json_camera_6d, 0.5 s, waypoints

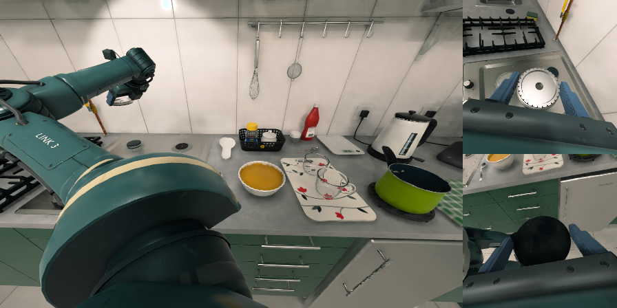R 368 335 21, -9 9 99, 99 -6 9, 100. L -414 -205 581, -72 29 63, 46 -47 75, 72. Base. Head 62 33. Camera 461, 0 -84 -54
{"right": {"position": [0.368, 0.335, 0.021], "rotation": [-0.065, -0.995, 0.082, 0.994, -0.057, 0.095], "gripper": 0.100}, "left": {"position": [-0.414, -0.205, 0.581], "rotation": [-0.514, -0.832, -0.209, 0.460, -0.473, 0.751], "gripper": 0.072}, "base": [0.000, 0.000, 0.000], "head": [1.083, 0.576]}

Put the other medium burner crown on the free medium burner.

{"right": {"position": [0.367, 0.333, 0.020], "rotation": [-0.066, -0.994, 0.082, 0.994, -0.058, 0.093], "gripper": 0.090}, "left": {"position": [-0.415, -0.204, 0.581], "rotation": [-0.510, -0.835, -0.207, 0.464, -0.469, 0.751], "gripper": 0.062}, "base": [-0.063, 0.049, 0.030], "head": [1.083, 0.576]}
